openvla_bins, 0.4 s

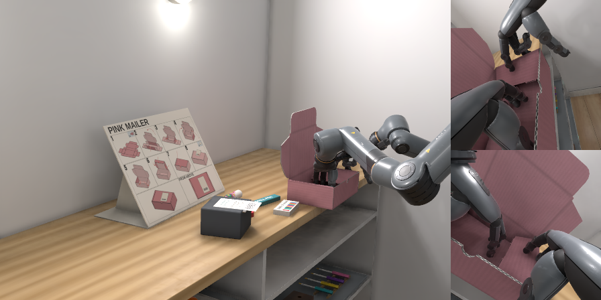R 407 81 1929, -21 93 29, -81 -33 48, 82, tips 19 -31 113, 28 96 125, 6 41 64, -13 48 117. L 329 141 1843, 5 97 22, -5 23 -97, 90, tips 17 6 124, 28 -100 125, 6 -101 124, -17 -100 121. Base. Camera 1406, 2 -98 -22

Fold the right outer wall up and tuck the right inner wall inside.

126 131 128 129 160 105 225 128 128 128 128 127 127 128 128 128 128 128 127 128 128 128 128 128 128 235 128 128 128 128 128 128 128 129 128 128 128 128 128 128 128
